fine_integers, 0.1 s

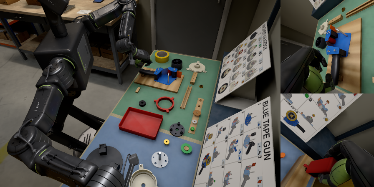R 387 -749 198, -9 -19 -98, 91 -41 -1, 39, tips 15 17 125, 21 72 126, 4 71 126, -12 71 122, -28 90 109. L 397 95 123, -6 27 -96, -97 -25 0, 9, tips 18 -30 106, 18 -65 108, 6 -44 74, -10 -40 66, -22 -39 60. Base. Camera 403 -824 799, -3 71 -70, 100 -3 -7
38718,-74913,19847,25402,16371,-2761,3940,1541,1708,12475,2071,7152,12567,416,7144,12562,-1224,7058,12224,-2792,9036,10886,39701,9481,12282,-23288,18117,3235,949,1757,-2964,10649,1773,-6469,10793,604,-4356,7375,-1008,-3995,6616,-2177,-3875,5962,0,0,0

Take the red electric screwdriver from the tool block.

38689,-74913,19893,25407,16368,-2761,2109,1896,5795,10968,2022,5082,11912,416,6127,12202,-1225,6450,12018,-2792,8885,10936,39695,9475,12285,-23291,18120,3231,941,1754,-2972,10647,1842,-6485,10777,600,-4383,7370,-1016,-4021,6562,-2152,-3872,5958,7,14,2
